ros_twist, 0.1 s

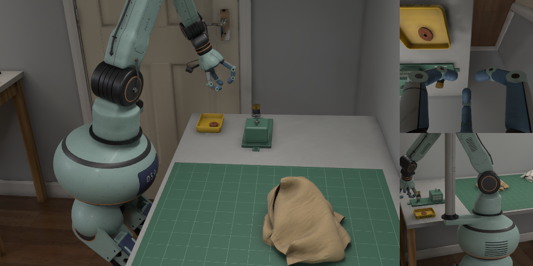R 164 438 902, 42 10 -90, 29 93 23, 36, tips 0 -26 133, 22 13 132, -23 14 133. Base. Camera 670 -1220 1549, -31 84 -44, 95 32 -5

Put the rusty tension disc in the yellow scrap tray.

twist: {linear: {x: 0.003, y: 0.059, z: 0.055}, angular: {x: 0.00, y: 0.00, z: 0.00}}
gripper: {position: 0.036}
thumb: {thumb_x: 0.000, thumb_y: 0.000, thumb_z: 0.000}
index: {index_x: 0.000, index_y: 0.000, index_z: 0.000}
middle: {middle_x: 0.000, middle_y: 0.000, middle_z: 0.000}
cmd_vel: {linear: {x: 0.000, y: 0.000}, angular: {z: 0.00}}
